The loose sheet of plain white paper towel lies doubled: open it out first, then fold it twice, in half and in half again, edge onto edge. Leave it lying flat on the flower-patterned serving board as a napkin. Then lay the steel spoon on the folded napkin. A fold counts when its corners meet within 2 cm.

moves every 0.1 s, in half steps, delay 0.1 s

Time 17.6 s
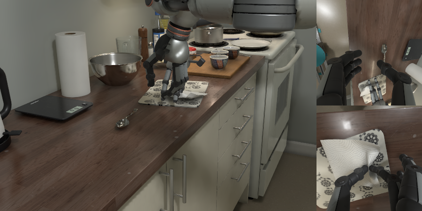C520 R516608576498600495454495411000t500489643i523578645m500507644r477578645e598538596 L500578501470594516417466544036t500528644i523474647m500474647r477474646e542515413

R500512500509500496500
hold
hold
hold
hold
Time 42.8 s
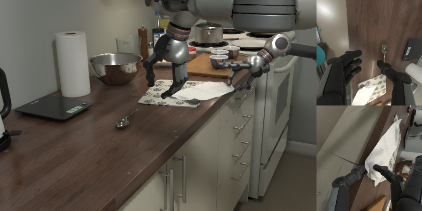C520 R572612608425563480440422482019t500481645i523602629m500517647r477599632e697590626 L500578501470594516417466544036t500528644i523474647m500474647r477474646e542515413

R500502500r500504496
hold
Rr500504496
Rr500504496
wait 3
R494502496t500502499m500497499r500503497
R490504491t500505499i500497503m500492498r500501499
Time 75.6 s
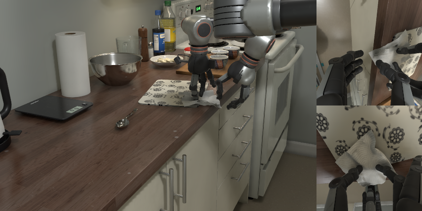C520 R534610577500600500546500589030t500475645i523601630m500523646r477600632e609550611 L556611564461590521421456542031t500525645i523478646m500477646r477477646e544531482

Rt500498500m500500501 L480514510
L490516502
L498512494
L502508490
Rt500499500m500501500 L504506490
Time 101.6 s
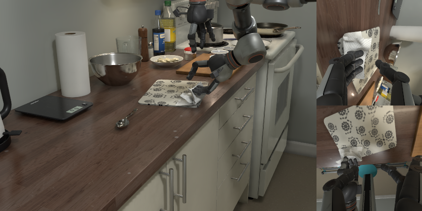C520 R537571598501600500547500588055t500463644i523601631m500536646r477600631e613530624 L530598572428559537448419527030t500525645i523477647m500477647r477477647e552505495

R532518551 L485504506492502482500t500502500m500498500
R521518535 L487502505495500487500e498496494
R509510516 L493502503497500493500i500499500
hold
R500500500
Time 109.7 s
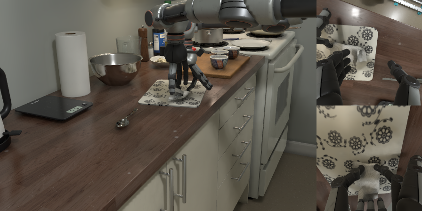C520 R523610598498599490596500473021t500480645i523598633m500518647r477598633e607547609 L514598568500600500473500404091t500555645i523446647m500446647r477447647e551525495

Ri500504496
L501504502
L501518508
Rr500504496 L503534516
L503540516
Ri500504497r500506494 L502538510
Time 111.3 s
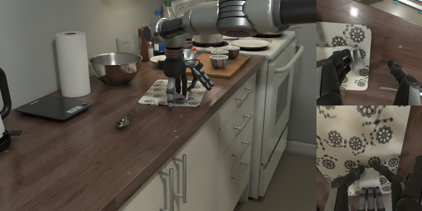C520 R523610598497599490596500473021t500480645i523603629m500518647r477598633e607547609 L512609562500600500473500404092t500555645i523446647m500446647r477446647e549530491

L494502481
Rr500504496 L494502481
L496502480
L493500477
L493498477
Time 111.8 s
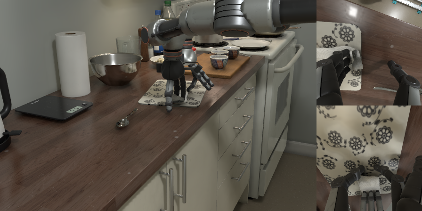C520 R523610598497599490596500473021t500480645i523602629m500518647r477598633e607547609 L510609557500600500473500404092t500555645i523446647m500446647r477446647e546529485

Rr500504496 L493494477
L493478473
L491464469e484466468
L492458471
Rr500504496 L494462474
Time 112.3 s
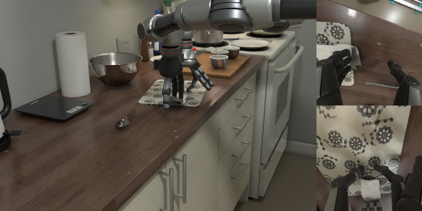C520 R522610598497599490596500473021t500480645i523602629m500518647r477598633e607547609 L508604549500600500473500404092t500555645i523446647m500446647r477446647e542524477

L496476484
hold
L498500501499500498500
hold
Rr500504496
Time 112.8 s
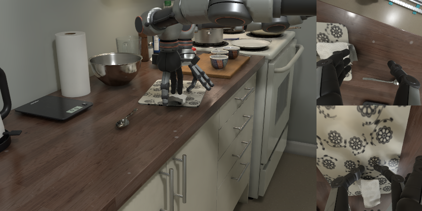C520 R523610598498599490596500473021t500480645i523602629m500518647r477597634e607547609 L507599547500600500473500404092t500555645i523446647m500446647r477446647e541520473

R499496498
R498482496
R496468491
R493466473r500504497
R488474455
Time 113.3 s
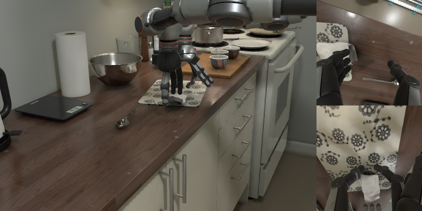C520 R522605596497599490596500473021t500480645i523602629m500518647r477597634e606546609 L507599547500600500473500404092t500555645i523446647m500446647r477446647e541520474

R485488450501500502500
R485502454r500504496 L500500500
R487512464 L504500516
R489518479r500504497 L509500531
R494524490 L509500537
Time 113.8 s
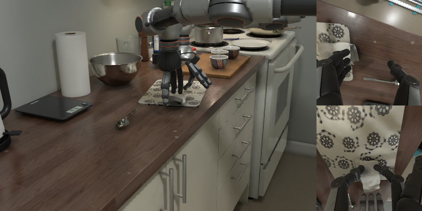C520 R518604584497599490596501473021t500480645i523602629m500518647r477599632e603544603 L508599549501600500473500404092t500555645i523446647m500446647r477446647e541521475

R497526499 L508500534
R498522501r500501499 L507500521
R498516501
hold
R500504500
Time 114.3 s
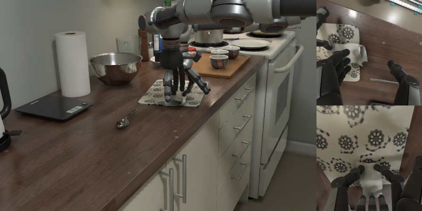C520 R517610584497599490596501473021t500480645i523602629m500518647r477602629e602546600 L510599555500600500473500404092t500555645i523446647m500446647r477446647e544522481

R500502500
Rm500501500
hold
L498502501
R500502500 L500516506
R500504500 L502528514501502502500
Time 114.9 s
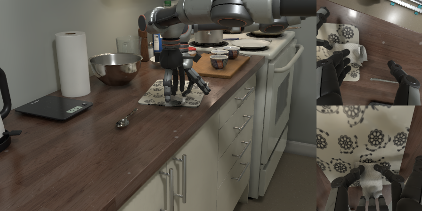C520 R517610584497599490596501473021t500480645i523602629m500519646r477602629e602546600 L509600555500600500473500404092t500555645i523446647m500446647r477446647e544522481

L500534515
L500532511
R498504501 L497526499
Rt500499500m500502501 L498520490
L496512484
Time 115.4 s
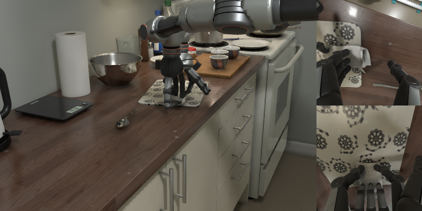C520 R517610584497599490596501473021t500480645i523602629m500519646r477602629e602546599 L510607557500600500472500404092t500555645i523446647m500446647r477446647e545527485

L493504479
L493500477
Rt500499501 L493500477
L493502479
L495504483
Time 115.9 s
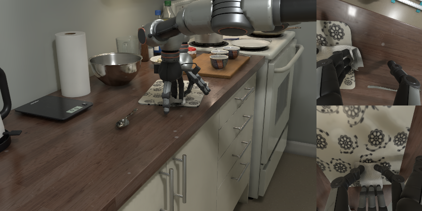C520 R517610584497599490596501473022t500479645i523602629m500519646r477602629e602546599 L508609551499600500472500404092t500555645i523446647m500446647r477446647e543527479

L496506484
Rm500502501 L496508484
L494508485
L495506487
L495504487
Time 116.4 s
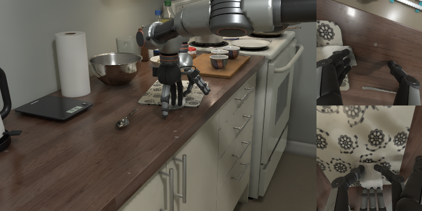C520 R517610584496599490596501473021t500480645i523602629m500519646r477602629e602546599 L507610547499600500472500404092t500555645i523446647m500446647r477446647e541527475

L496504484
L495502483
L493500479
Rt500498500 L493496479
L493490477
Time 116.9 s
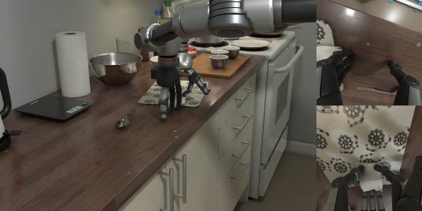C520 R517610584496599490596501473021t500480645i523602629m500519646r477602629e602546599 L506610542499600500472500404092t500555645i523446647m500446647r477446647e540526471

L489472474
L489458470
L491454467
L493460473
L494476485
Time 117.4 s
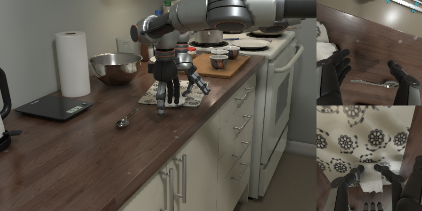C520 R517610584497599490596501473022t500479645i523602629m500519646r477602629e602546599 L504602535499600500472500404092t500555645i523446647m500446647r477446647e538520462

hold
hold
Rm500502502 L501502502
R500504500 Lr500499500
Lt500504500i500493500m500497500r500492500
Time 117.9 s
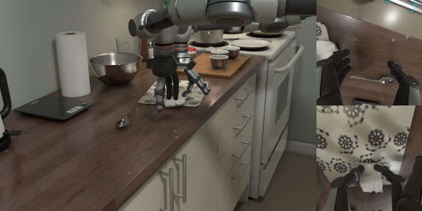C520 R517610584497599490596501473022t500479645i523602629m500519647r477602629e602546599 L503599533500600500472500404092t500555645i523446647m500446647r477446647e538519460

Rt500500501m500503501 Lt500510502i500476496m500491501r500480497
Rt500501500 Lt500517501i500464490m500485500r500464490
Lt500516500i500464486m500484499r500463486
Lt500509499i500476488m500489499r500473487
Lt500506498i500487492
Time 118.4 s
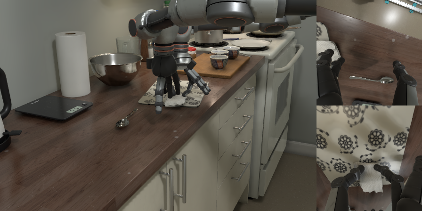C520 R517610584497599490596501473022t500479645i523602629m500519647r477602629e602546599 L503599533500600500472500404124t500571646i523408637m500429647r477409637e538519460

Lt500504499i500493494r500492494
Li500495496
R501506502m500504501 Lt500497500m500503500
R504506514 L496500500500508500500t500490500m500509500
R505508528 L492498497500518500500t500488500m500512500
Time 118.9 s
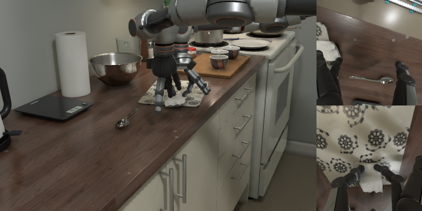C520 R517610584497599490596501473022t500479645i523602629m500519647r477602629e602546599 L503599533500600500471500404126t500573645i523397629m500428647r477397629e538519460

R507508536 L490496496499526498500t500490500m500511500
R507508536m500503501 L488494496499532498500t500492499m500511499
R507508536 L485496495502536499500t500493500m500511500
R507508538 L484496494502536499500t500494500m500511500
R508508536 L486494493499536498500t500494499m500512499
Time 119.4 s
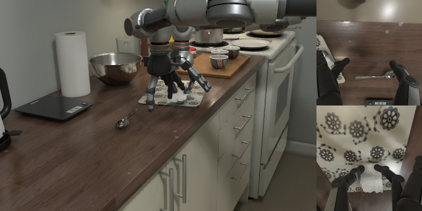C520 R519610593497599490596501473022t500480645i523602629m500519646r477602629e604546604 L500598531501600501446501416096t500559645i523397629m500446647r477397629e538519460

R507504532 L487494495499536498500t500493500m500512496
R505486522 L486494497500538500500t500492500m500512491
R502464510t500499500 L485496495500538500500t500492500m500513485
R503446503m500499500 L486494493500536500500t500491499m500511488
R510440502e509488520 L488494492502536499500t500491495m500510492
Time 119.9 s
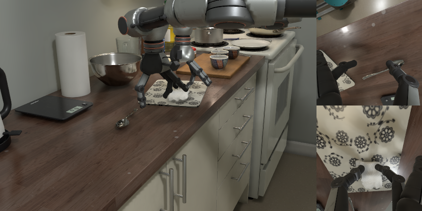C520 R521605599497599490596501473024t500479645i523602629m500522647r477602629e606545608 L496596530502600500420502440066t500550645i523397629m500466635r477397629e538520460

R529438507504500498500m500498499 L488494492502536499500t500490492m500510498
R547438515506500498500m500498499 L487494495499536498500t500491489m500506499
R558434519505500496500 L488494496499536498500t500489487m500505500
R562432519507500495500 L488494496500536500500t500490490m500505500
R562432518507500495500 L488494492500536500500t500491494m500504500
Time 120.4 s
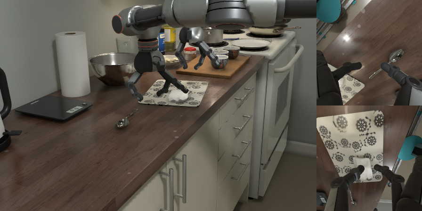C520 R531587602498600494596501473023t500479645i523602629m500519646r477602629e612542619 L493595528503600500404503471040t500534633i523397629m500477631r477397629e538521461

R556436515507500497500 L488494492500536500500t500493498
R547448513505500496500e526466537 L486494493500536500500t500494500
R535464511503500497500e519462529 L487494495500536500500t500497501
R518480507e509474516 L488494496499536498500t500497500i500502502m500503499r500502501
L487494495499534498500t500499500i500501500m500501500r500500499
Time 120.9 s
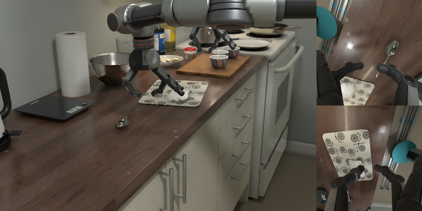C520 R544574606499600500596501472023t500479645i523602629m500519646r477602629e621535631 L490593526504600499400504505028t500526629i523397629m500480631r477397629e538521462

L489496494502526499500r500500499
L492498497502518499500t500498499i500501501m500502499r500502502
L497498497500510500500t500499500i500497498m500499500r500499500
Lt500497500
L500500500
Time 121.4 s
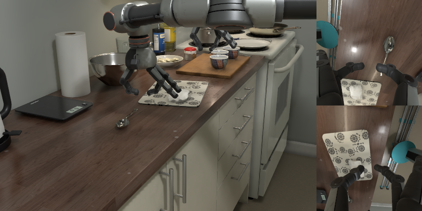C520 R544573606500600499596500472023t500479645i523602629m500519646r477602629e621534631 L488592525505600499403505524025t500524628i523400632m500482630r477398630e538522463

Li500497497
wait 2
L499500498i500497497 B500500499
L499500492 B500500497
L497500482500498500500 B500500494
L496500471500496500500 B500500490
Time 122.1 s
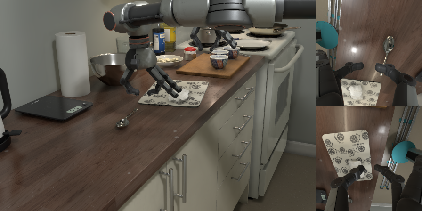C520 R544573606500600499596500472023t500479645i523602629m500519646r477602629e621534632 L487592525504600499403505524024t500522629i523400631m500480630r477398629e538522463

L496500465500494500500 B500500487
L495500459500492500500 B500500484
L494500452500492500500 B500500482
L492500446500492500500e496488453 B500500480
L493500444500492500500 B500500479
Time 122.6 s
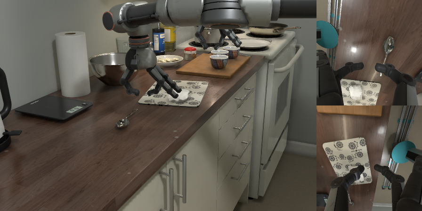C520 R550573613500600499594500467023t500479645i523602629m500519646r477602629e629534634 L487592524504600499403504523024t500522629i523400631m500480630r477398629e534520460

L493500443500492500500 B500500478
L493500443500492500500 B500500478
L494500444499490498500 B500500478
L493500447499492498500 B500500479
L492500451500492500500 B500500481
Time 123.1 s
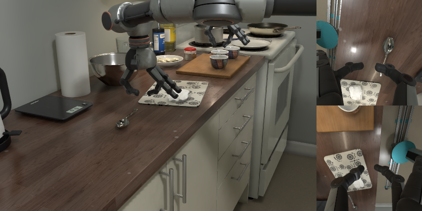C520 R560573622500600499591500459023t500479645i523602629m500519646r477602629e640534637 L487592524504600499403504523024t500522629i523400631m500480630r477398629e530518457

L494500456500492500500 B500500484
L495500463 B500500486
L495500470500496500500 B500500489
L497500478 B500500492
L499500488 B500500495
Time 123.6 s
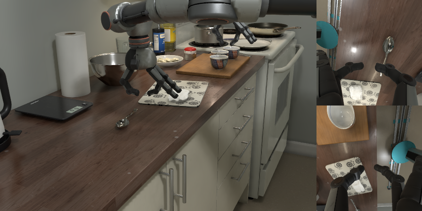C520 R568573629500600499589500454023t500479645i523602629m500519646r477602629e648534639 L487592524504600499403504523024t500522629i523400631m500480630r477398629e527517455

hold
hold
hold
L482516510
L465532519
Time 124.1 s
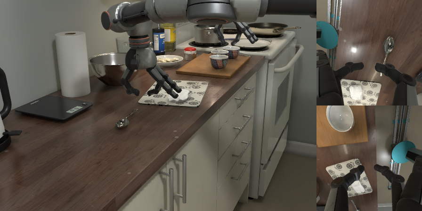C520 R569573630500600499588500453023t500479645i523602629m500519646r477602629e650534639 L487592525504600499403504524024t500522629i523400631m500480630r477398629e527517455

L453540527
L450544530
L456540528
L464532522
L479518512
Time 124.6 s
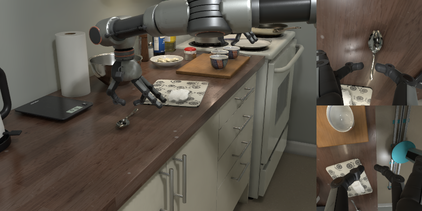C520 R569573630500600499588500453023t500479645i523602629m500519646r477602629e649534639 L475603532505600499403505524024t500522629i523400631m500480630r477398629e528527472

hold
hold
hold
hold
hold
